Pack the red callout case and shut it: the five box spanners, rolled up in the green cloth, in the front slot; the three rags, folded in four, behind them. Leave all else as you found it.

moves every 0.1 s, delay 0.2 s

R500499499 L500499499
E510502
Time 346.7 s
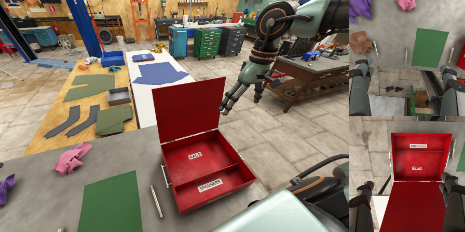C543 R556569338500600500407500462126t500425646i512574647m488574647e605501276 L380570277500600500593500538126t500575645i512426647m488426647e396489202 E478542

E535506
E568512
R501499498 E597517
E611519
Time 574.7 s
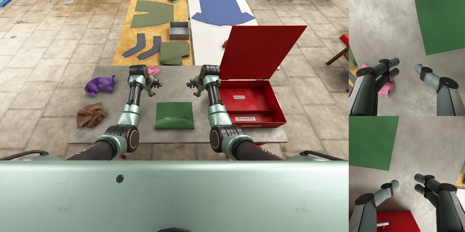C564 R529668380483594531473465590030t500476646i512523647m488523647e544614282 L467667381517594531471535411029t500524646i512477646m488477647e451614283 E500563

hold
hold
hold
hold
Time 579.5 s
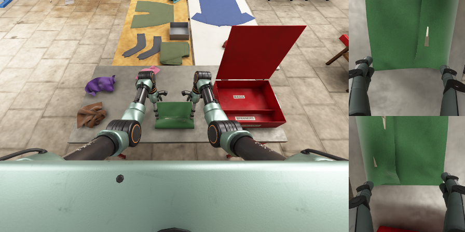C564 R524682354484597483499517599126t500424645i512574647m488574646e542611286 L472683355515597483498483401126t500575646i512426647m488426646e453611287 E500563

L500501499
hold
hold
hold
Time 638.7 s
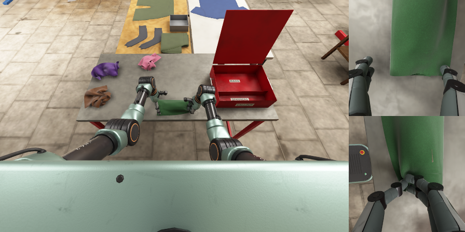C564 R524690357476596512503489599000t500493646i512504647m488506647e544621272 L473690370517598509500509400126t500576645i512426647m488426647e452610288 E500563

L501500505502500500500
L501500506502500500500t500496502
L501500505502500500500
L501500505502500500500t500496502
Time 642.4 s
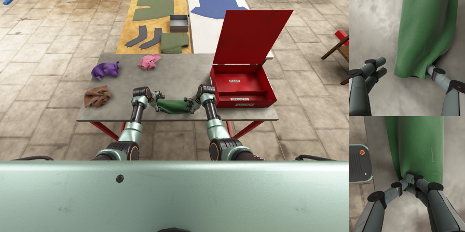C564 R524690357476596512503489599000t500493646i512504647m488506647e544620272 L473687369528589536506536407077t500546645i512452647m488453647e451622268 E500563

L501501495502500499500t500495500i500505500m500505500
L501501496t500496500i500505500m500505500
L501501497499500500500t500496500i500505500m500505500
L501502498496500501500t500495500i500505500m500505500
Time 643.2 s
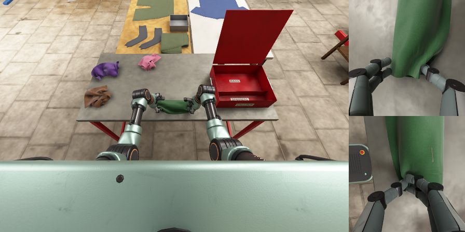C564 R524690357476596512503489599000t500493646i512504647m488506647e544620272 L473688366528590533505533406053t500534645i512463647m488464647e451622269 E500563

L501503497494501503500i500505500m500505500
L500502497494501502500t500496501i500505500m500505500
L500502497494501501500t500497501i500505500m500505500
L500502498495501501500t500496501i500506500m500505500
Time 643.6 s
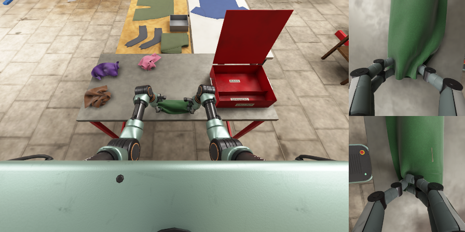C564 R524690357476596512503489599000t500493646i512504647m488506647e544620272 L474690365525594523503524403042t500528645i512469647m488470647e452620274 E500563

L499502497495501500500t500497500i500506500m500506500
L499502497495500500500t500495500i500506500m500505500
L500502497496500500500i500506500m500506500
L500501498497501500500t500494499i500505499m500505499
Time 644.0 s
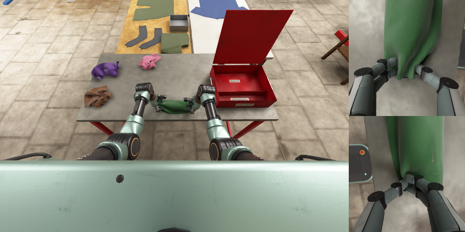C564 R524690357476596512503489599000t500493646i512504647m488506647e544621272 L473690364524596515501515401030t500523645i512475647m488476647e451617278 E500563

L500501497t500485494i500512496m500513496
L500501497499500500500t500476489i500519493m500519493
L500500497499500500500t500479490i500518493m500518493
L500499497t500486493i500514495m500514495
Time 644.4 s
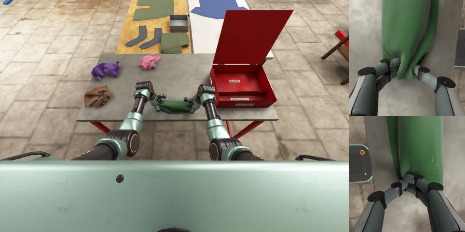C564 R524690357476596512503489599000t500493646i512504647m488506647e544621272 L474691363524596511500511401010t500512642i512484645m488484645e451617279 E500563

L500499497t500487494
L500500497
L500500497i500513495m500514495
L500500497t500486493
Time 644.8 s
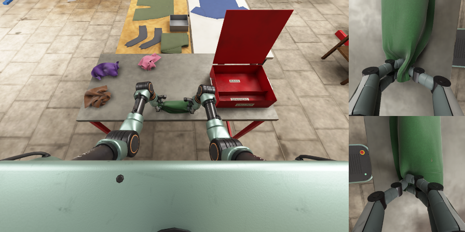C564 R524690357476596512503489599000t500493646i512504647m488506647e544621272 L474691362524596510500511401000t500506641i512489644m488489644e451617279 E500563

hold
Lt500485492i500514494m500515494
hold
hold
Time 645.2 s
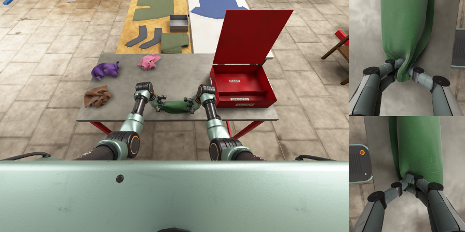C564 R524690357476596512503489599000t500493646i512504647m488506647e544621272 L474691362524596511500511401000t500506641i512489644m488489645e451617278 E500563

hold
R501499500 L500498499
R500496502500500500500 L500496500500500500500
R500492504501500500500 L500493503502500500500
R499488506502500500500 L500490504i500514494
R499487506502500500500 L500489504502500500500
R499487506502500500500 L500489504503499500500t500484492i500514494m500515493
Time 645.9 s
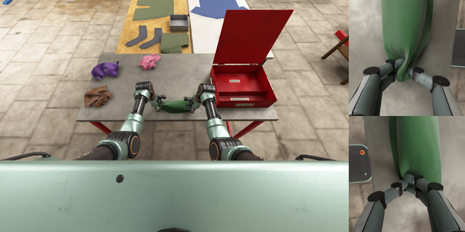C564 R524688358476596512503488599000t500493646i512504647m488506647e544620272 L474689363524596512501512401000t500506641i512490644m488489645e451617278 E500563

R500487506502500501500 L500490504503499500500
R500487506502500501500 L501490503502500500500m500516493
R500487505502500500500 L501489503502500500500i500515493
R499486505502500500500 L501489502t500484491
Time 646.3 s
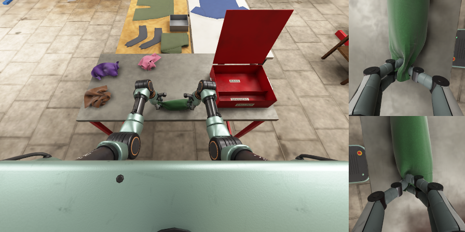C564 R524683362475596515503485599000t500493646i512504647m488506647e544619274 L474685365524596515501515401000t500505642i512490645m488489645e452618277 E500563

R499486505 L500489501501500500500
R499486504 L500488502
R499486504 L501489502
R499486504501500499500 L501488502
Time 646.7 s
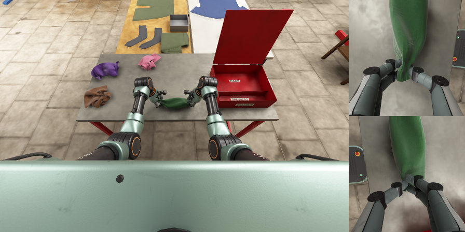C564 R524677364475595517503483599000t500493646i512504647m488506647e543619275 L474681366524596517501517401000t500505642i512490645m488489645e453618277 E500563

R499486504 L501488501
R499486503 L501488501
R500486502 L501488501500500499500
R500488501 L500490500
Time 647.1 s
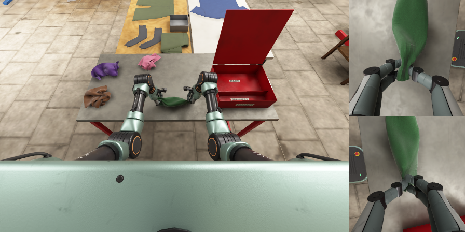C564 R523672366476596518503483598000t500494646i512504647m488506647e542617276 L475677367524596517501517401000t500505642i512490645m488489645e453617278 E500563

R499490501 L500492499
R499494500 L500495499
L500496499
R500498499
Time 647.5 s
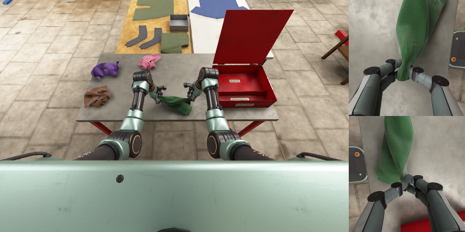C564 R523668368476595518503482598000t500494646i512503647m488506647e542617278 L475674368525595517501517401000t500505642i512490645m488489645e453617278 E500563

hold
hold
hold
hold
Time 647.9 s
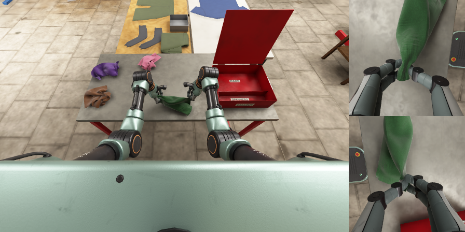C564 R523667368476596518503483598000t500494646i512503647m488506647e542617278 L475673368525595517501517401000t500505642i512490645m488489645e453616278 E500563

hold
R500498498
hold
R500499498
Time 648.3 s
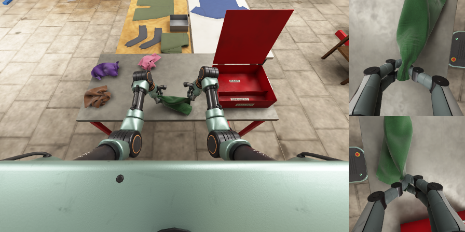C564 R523667368476596518503483598000t500494646i512503647m488506647e542617278 L475673368525595517501517401000t500505642i512490645m488489645e453616278 E500563

R500499498
hold
hold
hold
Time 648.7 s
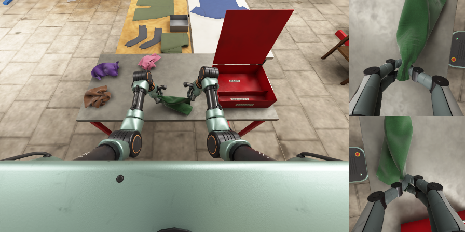C564 R523667368476596518503483598000t500494646i512503647m488506647e542617277 L475673368525595517501517401000t500505642i512490645m488489645e453616278 E500563

R500502502501500500500 L500500499
R500505505502500500500 L500502500501500500500
R500508509504500500500 L500505502502500500500
R500509512505501500500 L500506502502500500500
R500510513506501500500 L500506502502499500500
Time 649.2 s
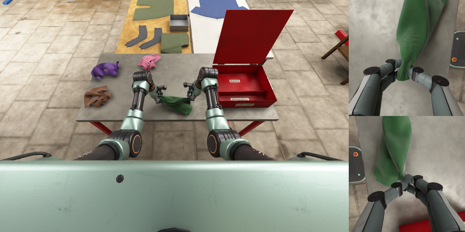C564 R523670370476595520503480598000t500494646i512503647m488506647e542616278 L475675369525595518501518402000t500505642i512490645m488489645e453617278 E500563

R500510513506501500500 L501506503502499500500
R500510513506501500500 L501507503502500500500
R500508513506501500500 L500506504502500500500
R500507513506501500500 L500505504502500500500
